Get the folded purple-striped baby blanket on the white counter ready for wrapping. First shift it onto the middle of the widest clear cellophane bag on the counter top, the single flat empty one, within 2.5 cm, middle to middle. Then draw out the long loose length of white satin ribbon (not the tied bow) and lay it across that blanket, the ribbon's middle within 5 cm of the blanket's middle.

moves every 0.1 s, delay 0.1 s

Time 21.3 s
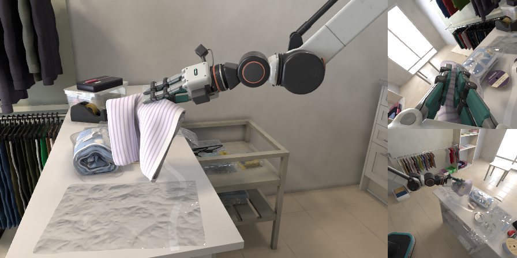C521 R475548439407531519536571561012e623457410

hold
hold
hold
hold
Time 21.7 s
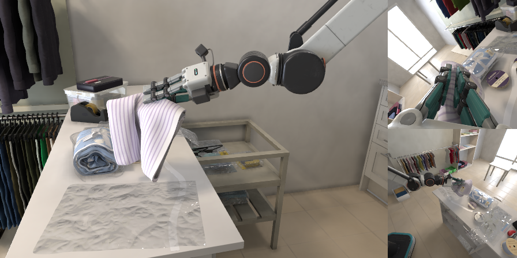C521 R475548439407531519536570561012e623457410

hold
hold
hold
hold
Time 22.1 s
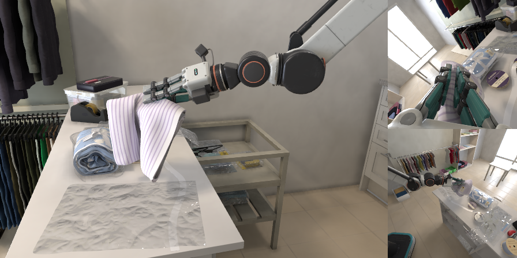C521 R475548439407531519536570561012e623457410

R501501497
R500504493499499500500
R499508487499498500500
R499513483500497500500
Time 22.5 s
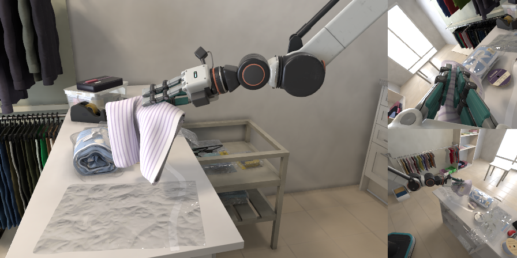C521 R474551436407531517535571561012e621459409

R499517483500498501500
R500521488
R501522496499499500500
R502522504
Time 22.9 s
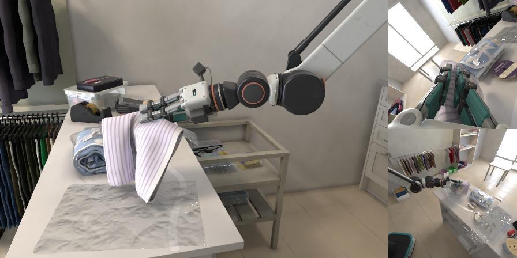C521 R473561430406531515533571562012e617465408

R504521512499501500500
R505520517500502500500
R504519519500503500500
R504517519
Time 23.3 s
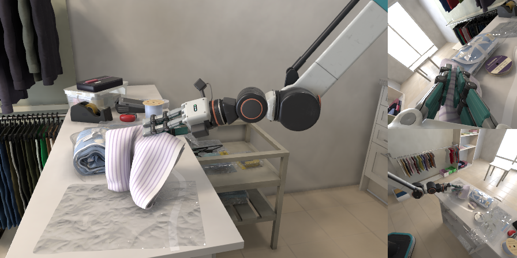C521 R474571437406530517535571562012e614473411

R505515517499502500500
R505512516499502499500
R503508512500502499500
R502504507
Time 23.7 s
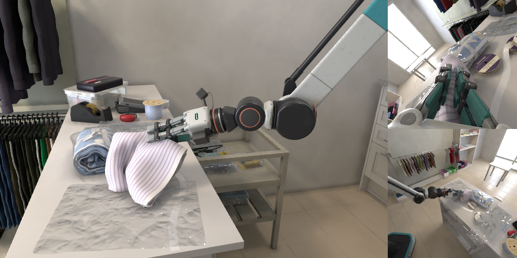C521 R475577444407531520537571560012e612477414

R502501503
hold
hold
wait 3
R501494498501500499500
